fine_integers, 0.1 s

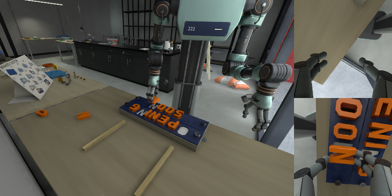R 229 -252 100, 3 -1 -100, 95 -30 3, 60, tips 0 -41 145, 12 38 147, -12 34 147. L 392 224 106, 0 0 -100, -100 -5 0, 79, tips 0 49 145, 12 -48 147, -12 -47 146. Base. Camera 955 -199 479, -88 -11 -46, -14 99 3
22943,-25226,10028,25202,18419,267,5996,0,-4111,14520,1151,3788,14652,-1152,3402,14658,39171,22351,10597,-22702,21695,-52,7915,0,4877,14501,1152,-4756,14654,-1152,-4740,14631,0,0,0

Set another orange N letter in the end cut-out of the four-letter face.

22837,-25161,9769,25272,18407,210,4532,0,-2025,14115,1151,2111,14408,-1152,1716,14339,39318,22287,10552,-22703,21696,-27,7939,0,4924,14502,1152,-4826,14641,-1151,-4728,14620,1,-3,1
